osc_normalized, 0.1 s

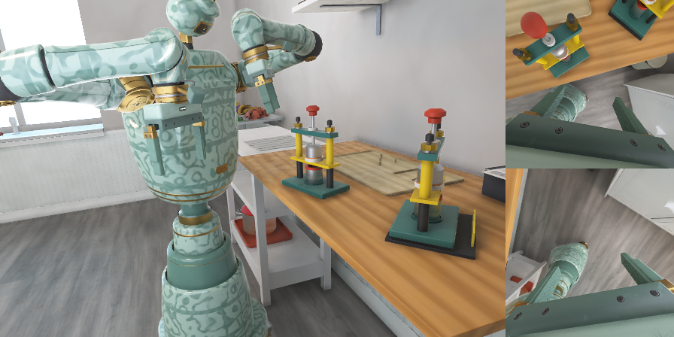R 326 -335 1080, 1 0 -100, 0 -100 0, 110. L 373 -30 1154, 25 9 -96, 36 -93 0, 90. Base. Camera 811 -784 1241, -54 79 -28, 83 55 -7

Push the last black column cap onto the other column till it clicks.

done
